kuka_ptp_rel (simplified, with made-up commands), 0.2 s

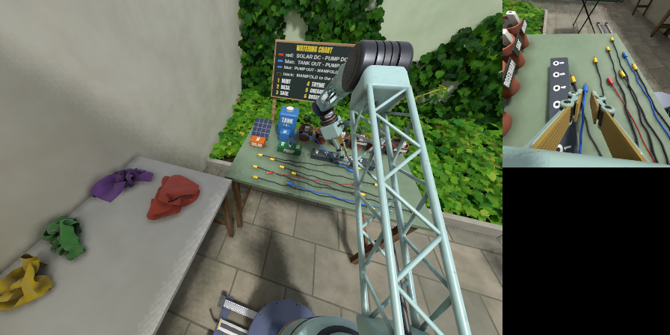R joints -8 63 70 -38 71 -45, 931 -67 93, -19 -61 -77, -96 28 1, 22. Torso joints 152. Base. Camera 56 235 782, 65 22 -73, 31 -95 0

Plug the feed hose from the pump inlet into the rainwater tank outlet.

PTP_REL {A1 0.53, A2 1.16, A3 2.58, A4 -4.54, A5 -2.15, A6 1.91}
GRIP(19.8)
